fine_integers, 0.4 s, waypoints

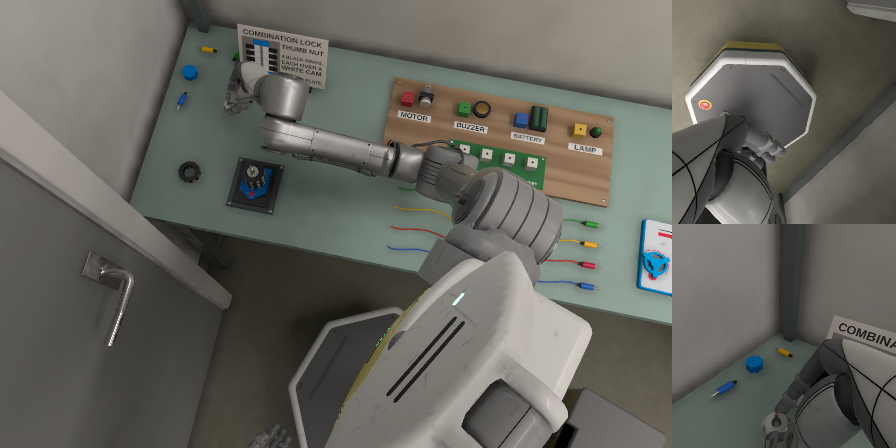R 654 -352 872, 39 35 -85, 64 -76 -3, 11, tips 15 29 134, 17 62 136, 7 49 68, -11 46 60. L 216 182 728, -13 -99 2, 16 0 99, 104, tips 9 10 133, 25 -112 135, 6 -113 135, -11 -113 131. Base. Camera 162 35 1920, 14 -25 -96, -85 -52 1
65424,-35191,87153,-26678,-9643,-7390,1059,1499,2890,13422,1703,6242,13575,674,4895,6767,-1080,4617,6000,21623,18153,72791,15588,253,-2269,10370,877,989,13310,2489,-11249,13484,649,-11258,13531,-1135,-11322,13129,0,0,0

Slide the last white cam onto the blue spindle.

63108,-33102,88171,-22833,-15075,-6279,0,1594,4462,13021,1925,4774,13060,667,4837,6791,-1078,4604,6029,21630,18142,72773,15603,255,-2268,10370,877,987,13311,2493,-11248,13484,651,-11251,13532,-1136,-11321,13130,-5,1,1
